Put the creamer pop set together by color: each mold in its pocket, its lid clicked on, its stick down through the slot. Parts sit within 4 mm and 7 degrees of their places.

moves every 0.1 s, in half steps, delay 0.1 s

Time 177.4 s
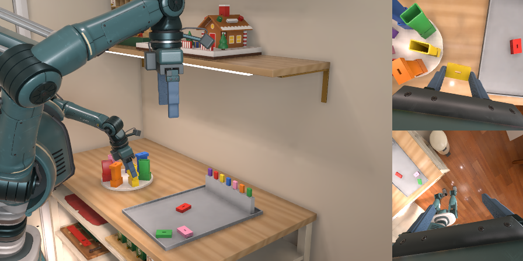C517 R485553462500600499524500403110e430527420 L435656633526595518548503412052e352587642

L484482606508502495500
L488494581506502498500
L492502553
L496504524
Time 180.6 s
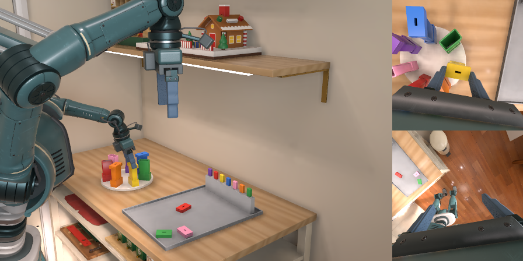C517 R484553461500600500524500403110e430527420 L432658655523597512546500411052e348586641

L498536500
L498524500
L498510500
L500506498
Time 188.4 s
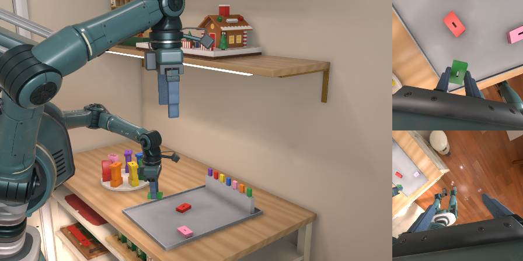C517 R485553462499600499524500403110e430527420 L460663602505600504492504400031e392598641

L468466629506506498500
L468468629506506498500
L468470629504506498500
L466472629504506498500
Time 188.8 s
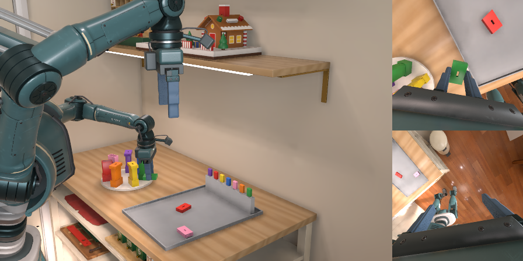C517 R485553462500600499524500403110e430527420 L453656629507600506488507401031e375593644

L466476629506506498500
L468482627506506500500
L467490625504506500500
L472500608504506498500
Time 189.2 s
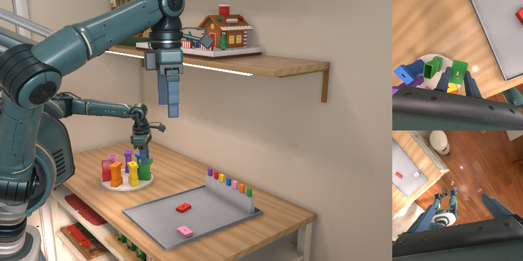C517 R485553462500600499524500403110e430527420 L446651656508599509484510402031e366590644

L480514574
L489518539
L497512514
L500504504
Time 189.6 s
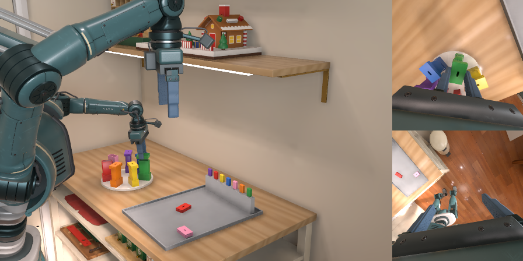C517 R485553462500600499524500403110e430527420 L442654669509599510482512402031e365590644

hold
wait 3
L502500498
hold
hold
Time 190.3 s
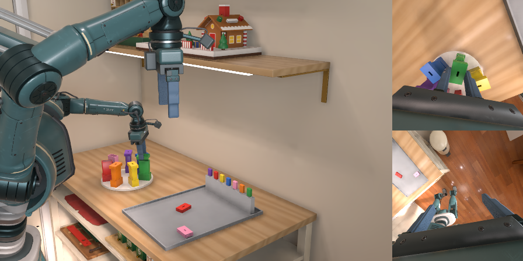C517 R485553462500600499524500403110e430527420 L442654670509599510482512402031e365591644

hold
L500506500502500500500
L500512500
L500512500
L500510500
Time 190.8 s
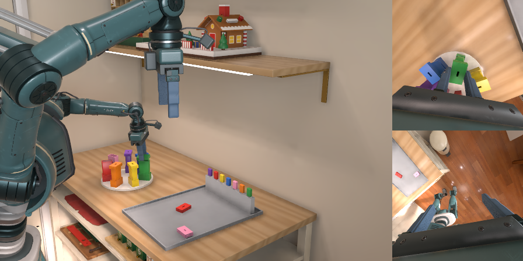C517 R485553462500600499524499403110e430527420 L442656669510599511482513403031e365591644

hold
L500502502
L504500504
L506500506
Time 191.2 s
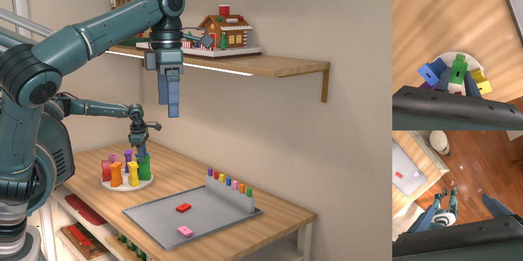C517 R485553462500600499524500403110e430527420 L442657670509599511482513402031e366591644

L506502504496500502500
L502504502494500506500
L500506500489500509500
L498508498485500511500
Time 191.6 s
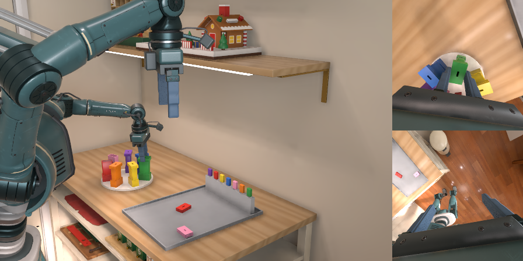C517 R485553462500600499524500403110e430527420 L443657670506599508481509402031e369592644

L498514498489500509500
L498520498494500506500
L498528498
L498540500
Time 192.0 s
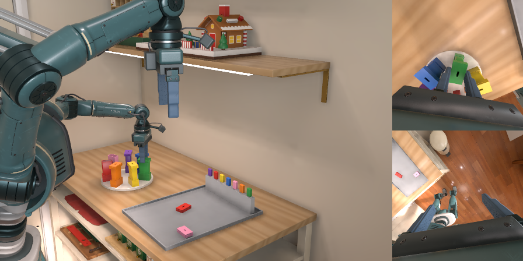C517 R484553461500600500524500403110e430527420 L443658670501600501481501402031e373593644

L498540500
L498538500
L498524500
L498510500
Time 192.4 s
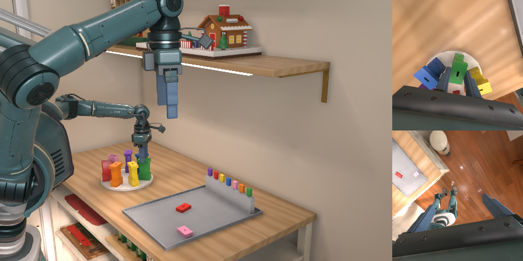C517 R484553461500600500524500403110e430527420 L443659670502600502481502402031e373593644

L498508500
hold
hold
hold
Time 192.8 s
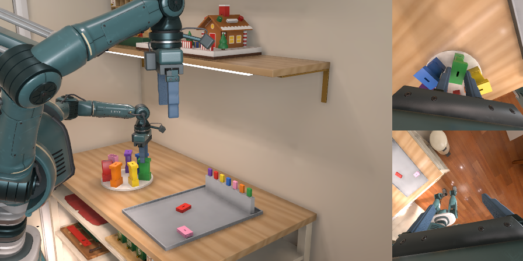C517 R485553462500600499524500403110e430527420 L443659670501600501481501402031e372593644

L500502502500500500500
hold
hold
L500502500
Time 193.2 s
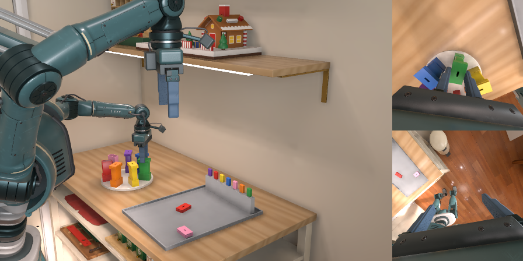C517 R485553462500600499524500403110e430527420 L443659670501600501481501402031e372593644

L500502500500500500534
hold
hold
hold
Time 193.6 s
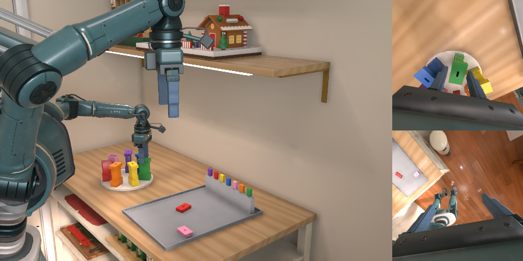C517 R485553462500600499524499403110e430527420 L443659670501600501481501402050e372593644

hold
hold
L500498500
L500482498
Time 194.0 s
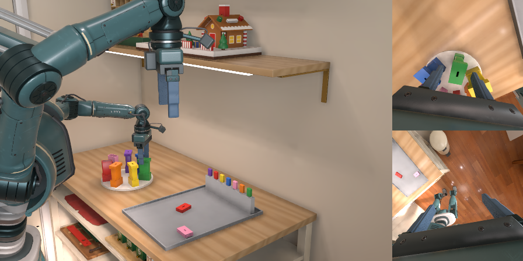C517 R485553462500600499524499403110e430527420 L443659670501600501481501402065e372593644

L502462496500500502500
L523458464500508502500
L548470424498516500500
L566492399500520500500
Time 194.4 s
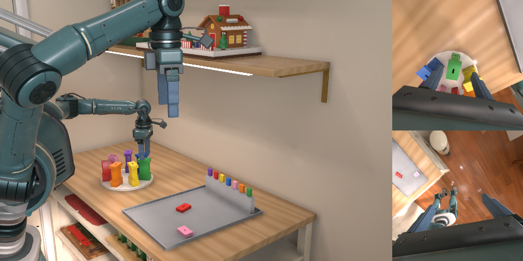C517 R484553462500600499524499403110e430527420 L446652665501600501478501403065e373592644

L570516392500522500500
L572532390498524500500
L570538392498522500500
L570542394500522500500
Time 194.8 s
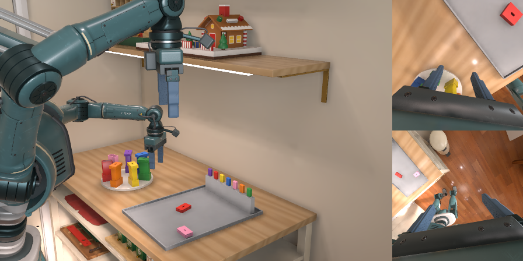C517 R485553462500600499524499403110e430527420 L460655643501600500462500408065e383595643

L568544394500524500500e580522476
L568548394500524500500e580522470
L566548397500522498500e579526464
L563552401500520498500e581532456
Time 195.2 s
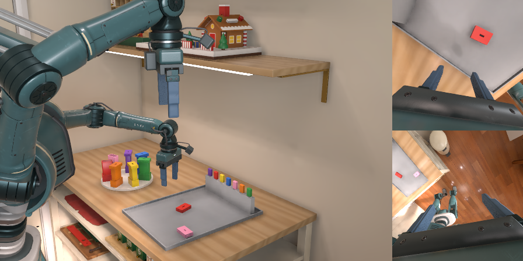C517 R485553462500600499524499403110e430527420 L475665621500600501447501415065e400600639

L559552407498520500500e573530452
L547546428498516500500
L529536454500510500500
L512520479
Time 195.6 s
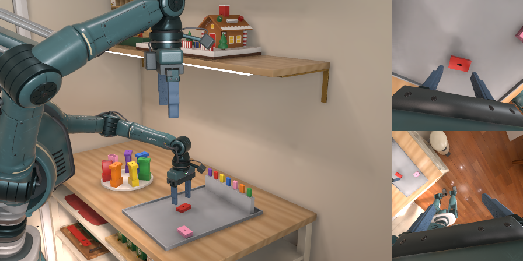C517 R485553462500600499524500403110e430527420 L486675604500600500437500422065e415606629

L506506494500502498500
hold
hold
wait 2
L498500502
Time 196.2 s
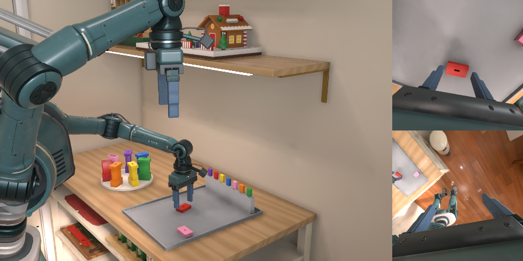C517 R485553462500600499524500403110e430527420 L487676602501600500436500423065e417608627

hold
hold
hold
L500510502
L500522502
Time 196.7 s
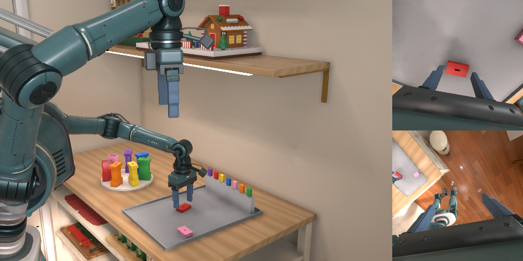C517 R485553462500600499524500403110e430527420 L487676602501600500436501423065e417608627

L500526500
L500520498
L500512500
hold
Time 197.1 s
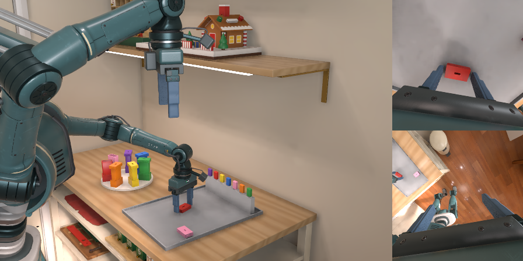C517 R485553462500600499524500403110e430527420 L487681602501600500436500423065e417609626

hold
hold
L500500500500500500460
L500500500500500500460
L500500500500500500460
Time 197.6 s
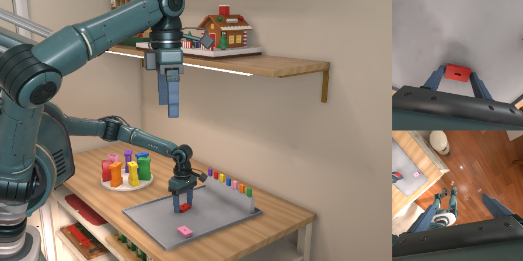C517 R485553462500600499524500403110e430527420 L487681602501600500436500423053e417610626

L500500500500500500460
L500500500500500500490
L500500500500500500490
L500500500500500500490
hold
L492490505
L483474513502504500500
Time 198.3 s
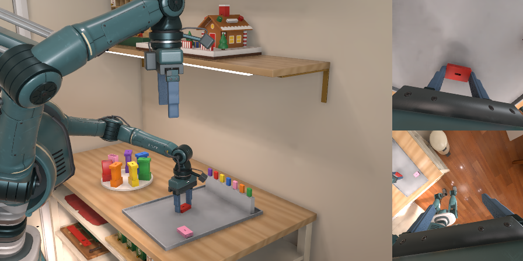C517 R485553462500600499524500403110e430527420 L487681602501600500436500423052e417610626

L462456533502508500500
L434446553502514500500
L413444569502518500500
L407444573504518500500
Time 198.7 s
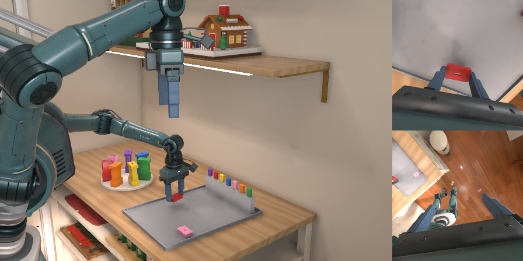C517 R485553462499600499524500403110e430527420 L474671612502600502429503430052e403603636

L405446573504518502500
L403450574504520502500
L403452574504520502500
L403454576504520502500
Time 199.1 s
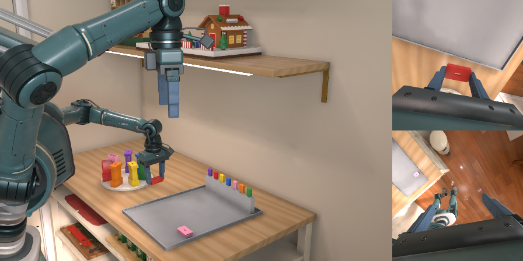C517 R485553462499600499524500403110e430527420 L456661626502600505421505439052e387597643

L403458576504520502500
L403462576504520502500
L403464576506520502500
L402468578506520502500
